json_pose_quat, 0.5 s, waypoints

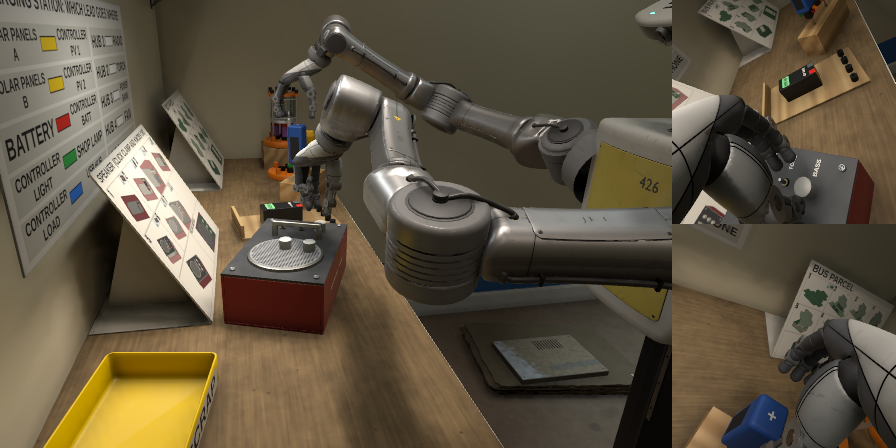R 638 -681 1079, -1 1 -100, 93 -38 -1, 74, tips 11 6 134, 25 96 136, 6 96 135, -11 97 131. L 584 -227 969, 0 0 -100, -53 85 0, 34, tips 14 -25 134, 26 -75 135, 7 -76 135, -11 -44 71. Base. Camera 615 645 1271, -7 -93 -36, -100 6 2
{"right": {"position": [0.638, -0.681, 1.079], "rotation": [0.005, -0.830, -0.558, 0.002], "gripper": 0.074, "thumb": [0.011, 0.006, 0.134], "index": [0.025, 0.096, 0.136], "middle": [0.006, 0.096, 0.135], "ring": [-0.011, 0.097, 0.131]}, "left": {"position": [0.584, -0.227, 0.969], "rotation": [0.000, -0.276, 0.961, 0.001], "gripper": 0.034, "thumb": [0.014, -0.025, 0.134], "index": [0.026, -0.075, 0.135], "middle": [0.007, -0.076, 0.135], "ring": [-0.011, -0.044, 0.071]}, "base": [0.000, 0.000, 0.000]}

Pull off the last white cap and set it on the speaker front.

{"right": {"position": [0.637, -0.682, 1.079], "rotation": [0.006, -0.830, -0.558, 0.002], "gripper": 0.075, "thumb": [0.011, 0.004, 0.134], "middle": [0.006, 0.097, 0.136]}, "left": {"position": [0.584, -0.227, 0.953], "rotation": [0.000, -0.281, 0.960, 0.001], "gripper": 0.028, "thumb": [0.014, -0.030, 0.133], "index": [0.026, -0.073, 0.135], "middle": [0.007, -0.073, 0.134], "ring": [-0.011, -0.043, 0.071]}, "base": [0.000, 0.001, -0.001]}
